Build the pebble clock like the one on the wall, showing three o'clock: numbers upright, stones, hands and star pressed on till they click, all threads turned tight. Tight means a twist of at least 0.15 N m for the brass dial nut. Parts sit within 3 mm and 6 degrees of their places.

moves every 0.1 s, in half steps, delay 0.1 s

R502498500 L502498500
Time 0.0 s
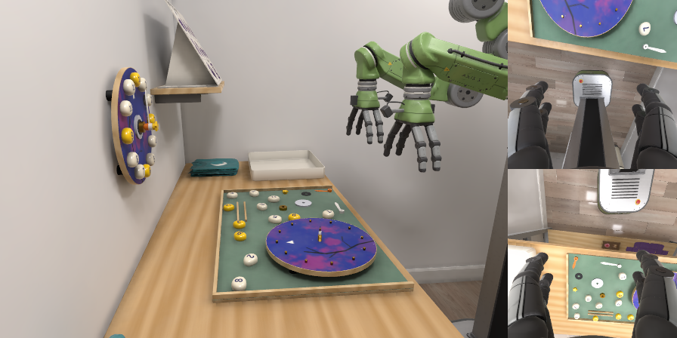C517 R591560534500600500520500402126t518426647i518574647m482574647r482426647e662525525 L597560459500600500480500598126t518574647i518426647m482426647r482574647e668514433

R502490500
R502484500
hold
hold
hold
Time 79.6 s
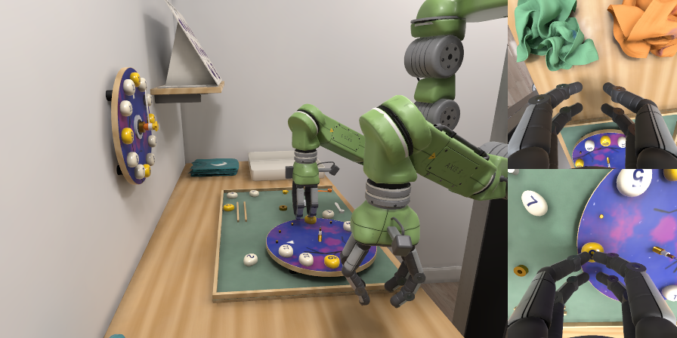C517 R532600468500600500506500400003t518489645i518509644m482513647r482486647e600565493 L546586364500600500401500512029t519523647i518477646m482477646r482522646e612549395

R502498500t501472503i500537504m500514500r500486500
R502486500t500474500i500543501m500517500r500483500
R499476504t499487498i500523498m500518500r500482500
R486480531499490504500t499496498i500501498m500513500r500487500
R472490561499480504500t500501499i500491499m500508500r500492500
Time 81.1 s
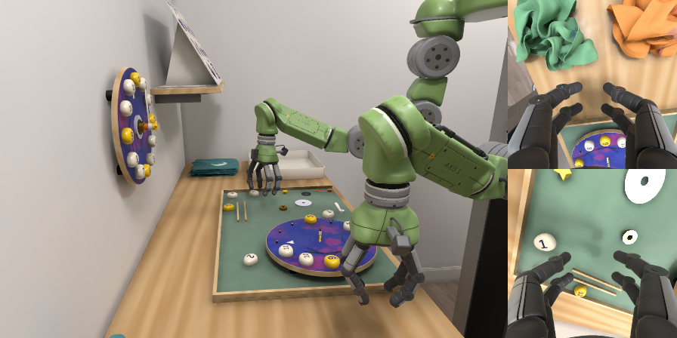C517 R503600522491599492560499420062t518461647i518539647m482539647r482461647e583560511 L546586364500600500401500512029t519523647i518477646m482477646r482522646e612549395

R461510579497476507500
R473510557499484506500
R486510529501492504500
R497508507
R502504500
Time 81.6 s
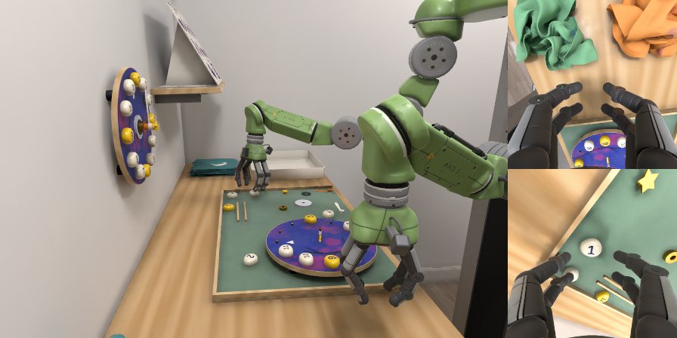C517 R495604538489599488572499431062t518461647i518539647m482539647r482461647e574554521 L546586364500600500401500512029t519523647i518477646m482477646r482522646e612549395

hold
hold
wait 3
R502498498
hold
hold
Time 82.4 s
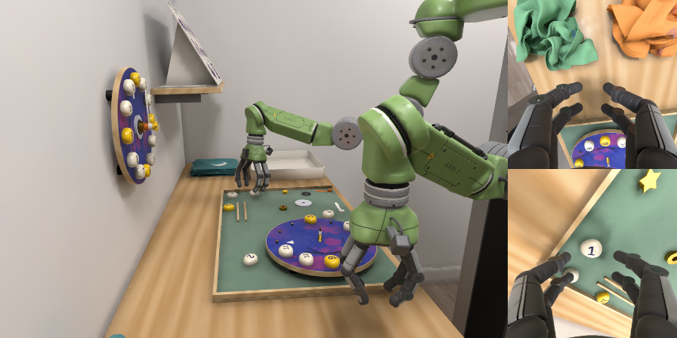C517 R495604538488599488572500430062t518461647i518539647m482539647r482461647e574555520 L546586364500600500401500512029t519523647i518477646m482477646r482522646e612549395

hold
R502522498500496500500t500506500i500494500m500494500r500506500
R499544496t500511500i500489500m500489500r500511500
R499534496t500512500i500488500m500488500r500512500
R502512498500498502500t500512500i500488500m500488500r500512500
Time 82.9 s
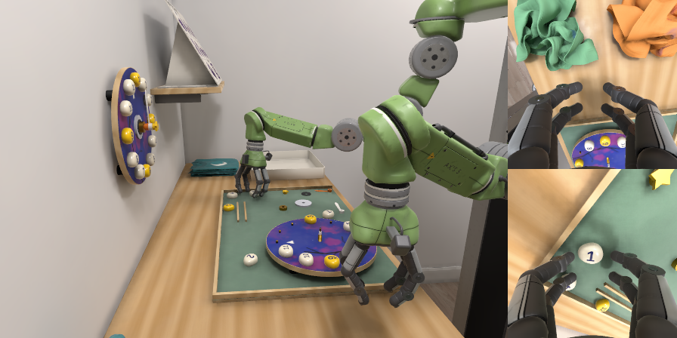C517 R495610537489599488573500432048t518469647i518532647m482532647r482468647e574556520 L546586364500600500401500512029t519523647i518477646m482477646r482522646e612549395

Rt500512500i500487500m500487500r500513500
R502504502500500500500t500506500i500487500m500493500r500507500
R500504502t500500499i500498499m500494500r500506500
Rt500504499i500493498m500497499r500503499
Rt500509497i500488496m500493497r500507497
